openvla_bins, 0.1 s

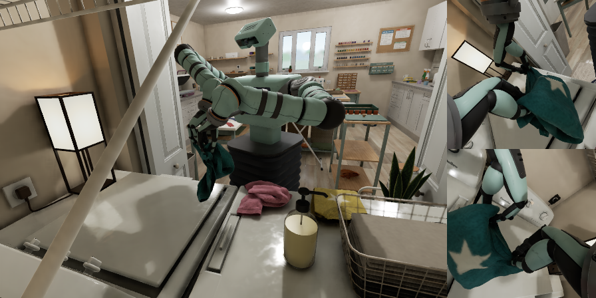R -88 -24 783, 5 94 35, -77 26 -58, 0, tips 13 28 104, 18 39 104, 4 39 105. L -46 4 704, 6 94 35, 81 16 -56, 1, tips 14 -32 105, 20 -45 105, 4 -46 105. Base. Camera 470, -6 -93 -35

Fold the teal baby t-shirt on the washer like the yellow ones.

128 128 128 128 128 128 0 128 128 128 128 128 128 128 128 128 128 128 128 128 128 128 0 128 128 128 128 128 128 128 128 128 128 128 128
